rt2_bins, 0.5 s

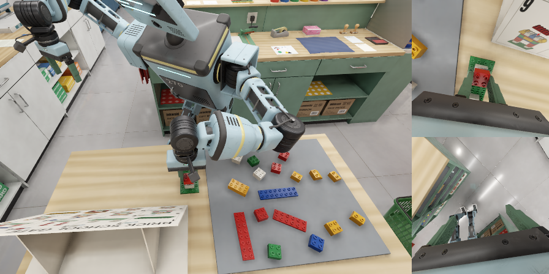R 434 -313 220, 0 0 -100, 0 -100 0, 110. L 509 276 50, 0 -1 -100, 56 -83 0, 31. Base. Camera 789 495 625, -60 -33 -73, -49 87 0

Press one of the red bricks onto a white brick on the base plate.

0 128 128 128 128 128 128 0 128 129 120 128 128 128 252 128 128 128
